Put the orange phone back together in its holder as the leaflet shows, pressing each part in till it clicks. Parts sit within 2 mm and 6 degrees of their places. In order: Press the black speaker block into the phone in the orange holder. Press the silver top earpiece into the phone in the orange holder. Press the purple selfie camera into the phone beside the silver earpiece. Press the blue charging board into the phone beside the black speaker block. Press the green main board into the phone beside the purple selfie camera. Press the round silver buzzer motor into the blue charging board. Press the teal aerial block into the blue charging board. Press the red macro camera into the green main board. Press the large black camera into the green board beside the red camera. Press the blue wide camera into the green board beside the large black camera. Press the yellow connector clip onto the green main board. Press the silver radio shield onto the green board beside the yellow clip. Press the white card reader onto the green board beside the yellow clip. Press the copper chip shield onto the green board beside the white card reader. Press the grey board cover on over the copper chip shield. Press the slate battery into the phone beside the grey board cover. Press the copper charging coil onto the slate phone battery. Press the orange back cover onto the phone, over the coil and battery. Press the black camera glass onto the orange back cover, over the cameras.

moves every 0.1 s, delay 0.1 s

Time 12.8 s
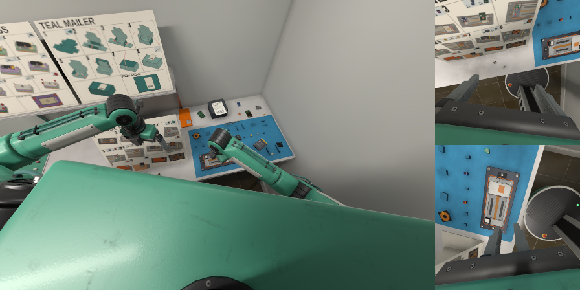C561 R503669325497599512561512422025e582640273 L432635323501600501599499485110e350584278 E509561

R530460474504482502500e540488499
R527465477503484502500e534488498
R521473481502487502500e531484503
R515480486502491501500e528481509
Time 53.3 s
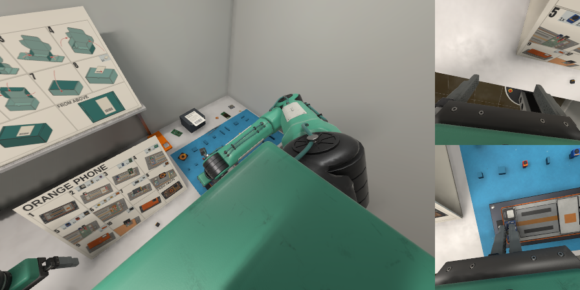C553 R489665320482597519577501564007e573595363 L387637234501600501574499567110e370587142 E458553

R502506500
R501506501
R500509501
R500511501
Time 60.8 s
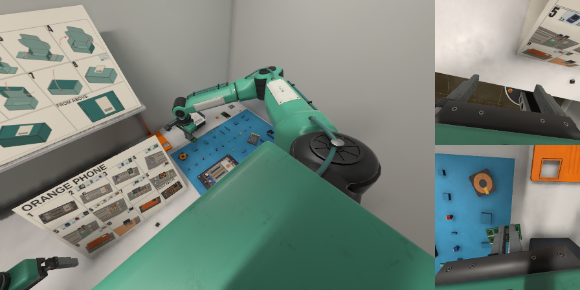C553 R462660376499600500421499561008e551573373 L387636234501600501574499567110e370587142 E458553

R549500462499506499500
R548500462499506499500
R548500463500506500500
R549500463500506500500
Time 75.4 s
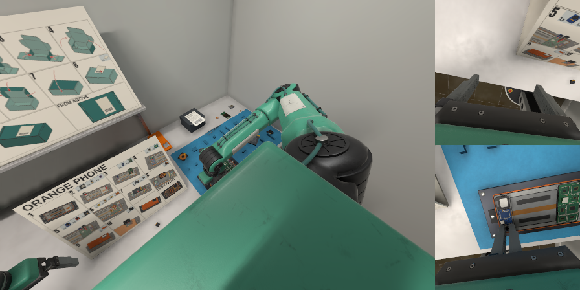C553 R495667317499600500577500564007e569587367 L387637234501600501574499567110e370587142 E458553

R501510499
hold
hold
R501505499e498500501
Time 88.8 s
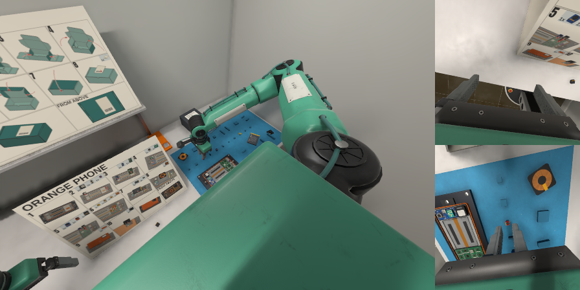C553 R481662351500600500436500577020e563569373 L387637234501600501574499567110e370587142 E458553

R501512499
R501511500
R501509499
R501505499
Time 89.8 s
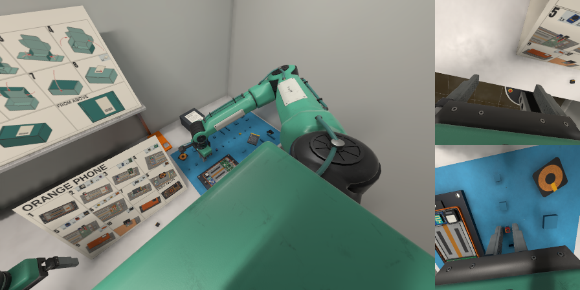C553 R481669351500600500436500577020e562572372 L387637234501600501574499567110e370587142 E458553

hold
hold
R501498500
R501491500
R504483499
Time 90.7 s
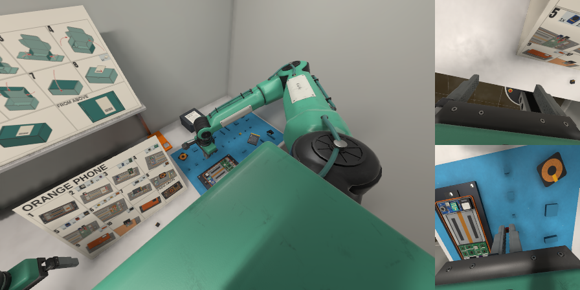C553 R491660349499600500436499577008e577567369 L387637234501600501574499567110e370587142 E458553

R550502488
R541506490
R526510493
R513511496
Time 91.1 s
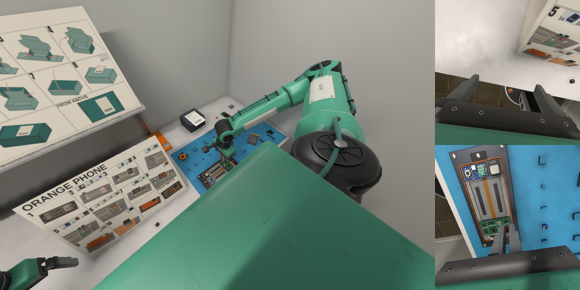C553 R510662344499600500436500577008e592565363 L387637234500600501574499567110e370587142 E458553

R505507498
R502502500
hold
hold
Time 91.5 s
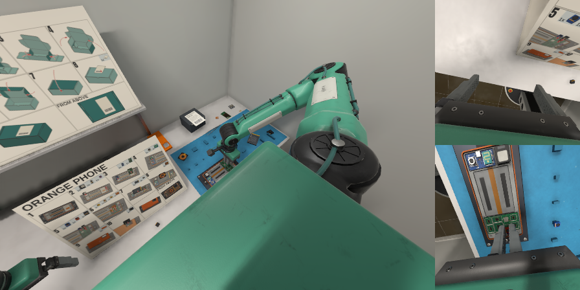C553 R513665344500600500436500577008e593566362 L387637234501600501574499567110e370587142 E458553

R500503499
R500507499501500499500
R500508499
R500507499
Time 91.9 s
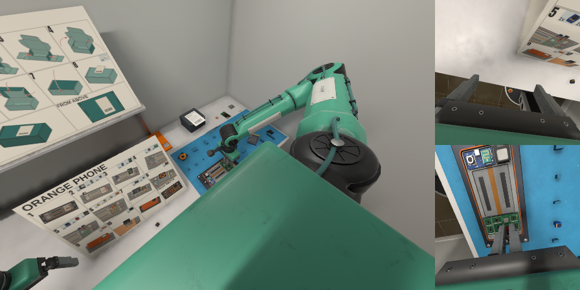C553 R512666344500600501436500577008e592567363 L387637234500600501574499567110e370587142 E458553

R501507499
R501510499
R501511499
hold
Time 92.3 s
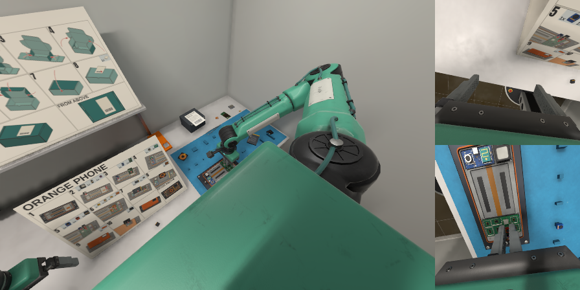C553 R512668344501600502436499577008e590568364 L387637234500600501574499567110e370587143 E458553

hold
hold
R501505499
R501501499
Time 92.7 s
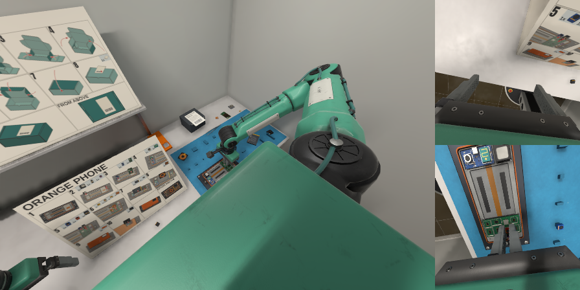C553 R512668344501600502436499577008e590568364 L387637234501600501574499567110e370587143 E458553

R501499499
hold
R500498499
hold
hold
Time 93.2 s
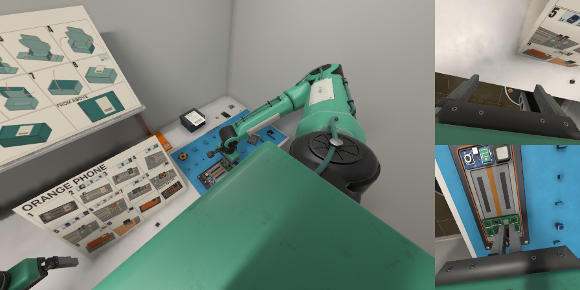C553 R512667344501600501436500577008e591567363 L387637234500600501574499567110e370587142 E458553

R500498499500500500510
R500498499500500500505
hold
hold
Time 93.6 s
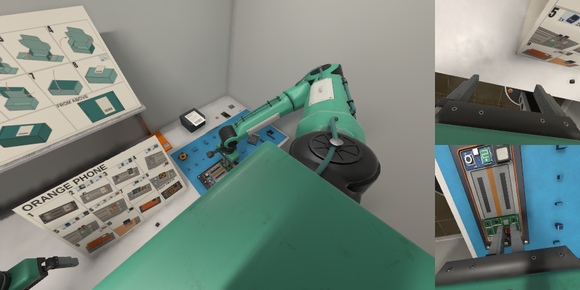C553 R512667343501600501436500577013e591567363 L387637234500600501574499567110e370587142 E458553

R501495499
R500487499
R492484491500493500500
R479486478500483500500e474500513
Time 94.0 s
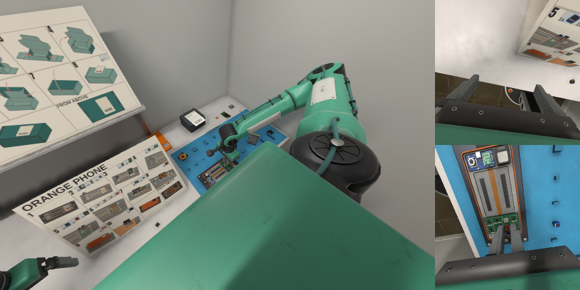C553 R511663342501600501433500574013e591566363 L387637234500600501574499567110e370587142 E458553

R467491467500475500513e454505520
R460495461500469500500e441509522
R457498458500467500500e431513519
R457499458500467500500e427513514
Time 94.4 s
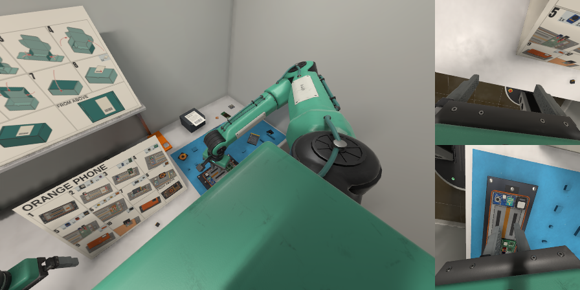C553 R497660328500600501410500544026e574568370 L387637234501600500574499567110e370587142 E458553

R458499457499467500500e424510508
R458500457499467500500e423508502
R457500458500467501500e423507495
R458499458499467501500e427504489
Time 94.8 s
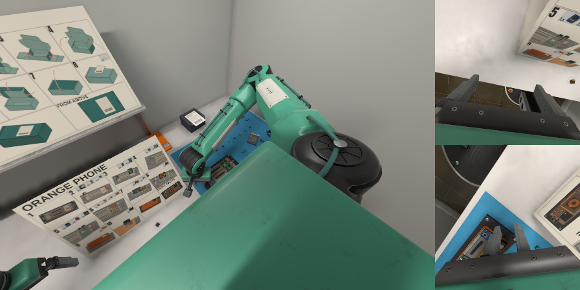C553 R477660309500600501400500493026e540573374 L387637234500600500574499567110e370587142 E458553

R458499458499467500500e429502484
R458499457499467500500e431502478
R458499458499468501500e436499474
R458499459499468501500
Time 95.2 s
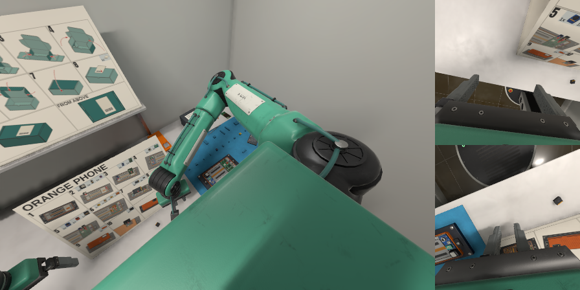C553 R459660291500600500416500445026e508575367 L387637234501600501574499567110e370587142 E458553

R462500462500470500500
R468501467500474500500
R476503476499480501500
R486507485499488501500
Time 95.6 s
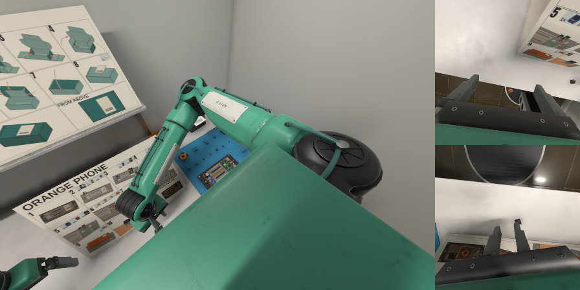C553 R442661275501600500447500415026e485574354 L387637234501600501574499567110e371587143 E458553

R494507493500494501500
hold
hold
hold
hold
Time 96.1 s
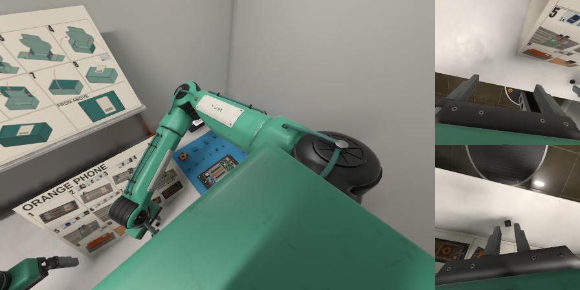C553 R439663272500600500454500411026e480575349 L387637234501600501574499567110e370587143 E458553

R501506500
R501513500
R501514499
R501512499
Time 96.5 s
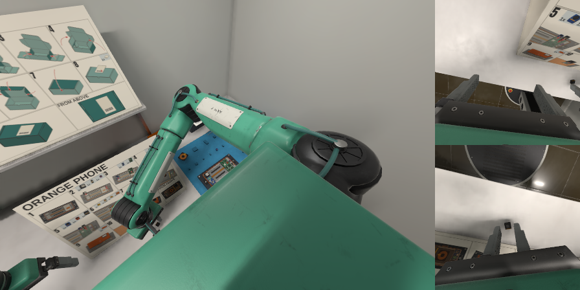C553 R439668272500600500454500411026e480578348 L387637234501600501574499567110e370587142 E458553

R501511500
R501509500
R501505500
hold
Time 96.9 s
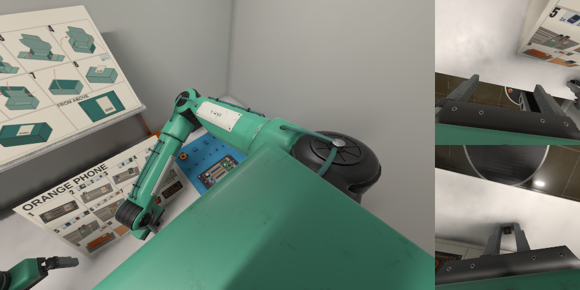C553 R439672272500600500454500411026e480581348 L387637234501600501574499567110e370587143 E458553

hold
hold
R501498500500500500474
hold
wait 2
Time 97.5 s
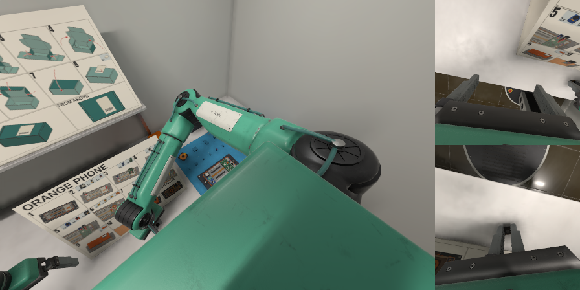C553 R439671272500600500454500411013e480580348 L387637234501600501574499567110e370587143 E458553

R501498500
R501491500
R503483501500502500500
R509477507500510500500
R515475515500520500500
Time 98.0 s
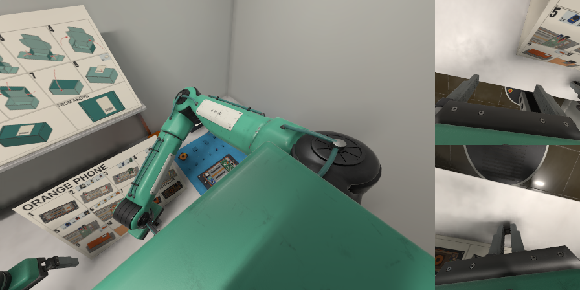C553 R439668272500600500453500412013e480578349 L387637234501600501574499567110e370587143 E458553

R521481522500528500500
R525490525500534500500
R527496526500536500500e536503522
R527498526500535499500e537503520
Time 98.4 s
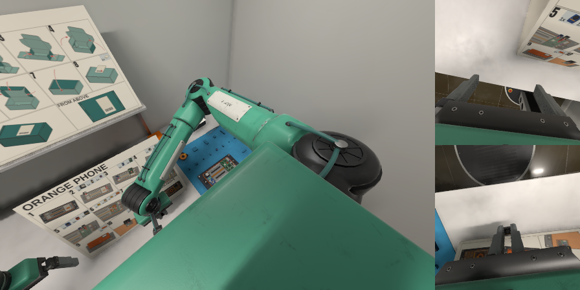C553 R449660282500600499418499443013e496576360 L387637234501600501574499567110e370587142 E458553

R526499526500536499500e539504519
R526500526500536500500e542506517
R526500527501536500500
R527500526501536500500
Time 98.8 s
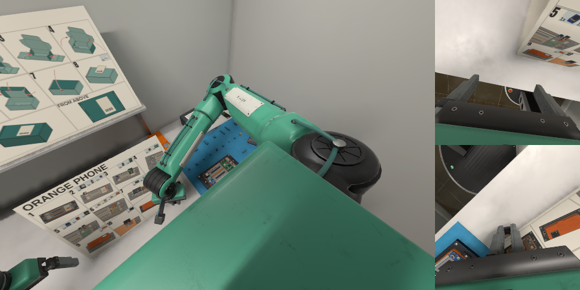C553 R459660293500600499401500489013e510578367 L387637234501600501574499567110e370587142 E458553

R527500526500535500500
R527500527500536500500
R526499527500536500500
R526500526500536500500
